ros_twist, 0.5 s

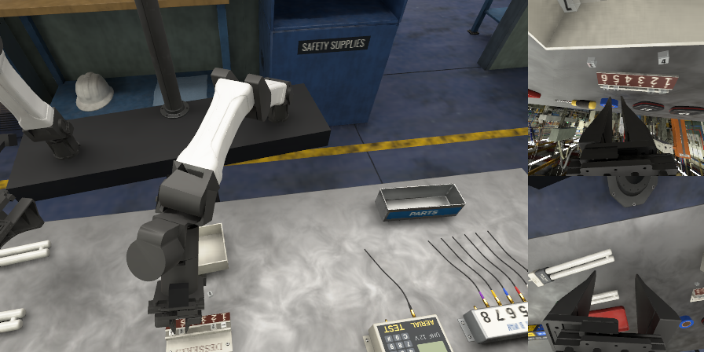R 363 -297 120, 4 2 -100, 38 92 4, 67. L 604 -36 42, 66 -21 -72, 12 98 -17, 16. Camera 797 66 645, -62 16 -77, 25 97 0

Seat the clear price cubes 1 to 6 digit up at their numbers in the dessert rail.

right_twist: {linear: {x: 0.064, y: 0.080, z: -0.018}, angular: {x: 0.11, y: -0.24, z: 0.62}}
right_gripper: {position: 0.058}
left_twist: {linear: {x: -0.016, y: 0.081, z: 0.042}, angular: {x: 0.01, y: 0.03, z: 0.12}}
left_gripper: {position: 0.021}
